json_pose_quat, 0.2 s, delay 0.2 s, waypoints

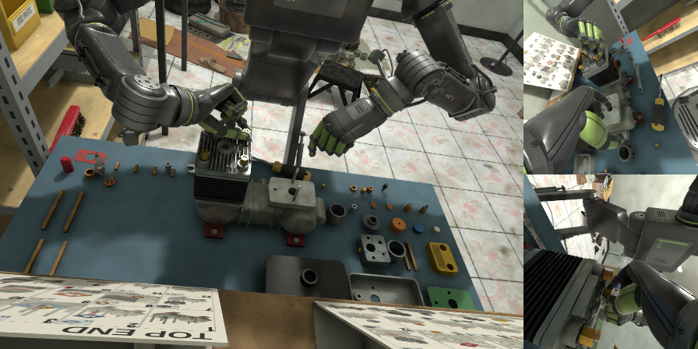R 396 -114 219, 5 84 -55, -100 9 5, 0, tips 13 39 122, 16 60 123, 7 44 64, -10 42 56, -22 41 51. L 371 73 182, -1 0 -100, -31 95 0, 39, tips 15 -10 124, 15 -84 125, 7 -43 74, -10 -40 66, -21 -39 60. Base. Camera 891 -154 662, -66 13 -74, -1 98 18
{"right": {"position": [0.396, -0.114, 0.219], "rotation": [0.337, -0.586, 0.655, 0.337], "gripper": 0.000, "thumb": [0.013, 0.039, 0.122], "index": [0.016, 0.060, 0.123], "middle": [0.007, 0.044, 0.064], "ring": [-0.010, 0.042, 0.056], "little": [-0.022, 0.041, 0.051]}, "left": {"position": [0.371, 0.073, 0.182], "rotation": [0.003, 0.158, -0.987, -0.001], "gripper": 0.039, "thumb": [0.015, -0.010, 0.124], "index": [0.015, -0.084, 0.125], "middle": [0.007, -0.043, 0.074], "ring": [-0.010, -0.040, 0.066], "little": [-0.021, -0.039, 0.060]}, "base": [0.000, 0.000, 0.000]}

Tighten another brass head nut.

{"right": {"position": [0.393, -0.114, 0.221], "rotation": [0.352, -0.552, 0.685, 0.321], "thumb": [0.026, 0.088, 0.084], "index": [0.029, 0.009, 0.083], "middle": [0.007, 0.045, 0.063], "little": [-0.022, 0.042, 0.051]}, "left": {"rotation": [-0.001, 0.158, -0.987, 0.001], "thumb": [0.015, -0.009, 0.125], "ring": [-0.010, -0.040, 0.065], "little": [-0.021, -0.039, 0.059]}, "base": [0.000, 0.000, -0.001]}
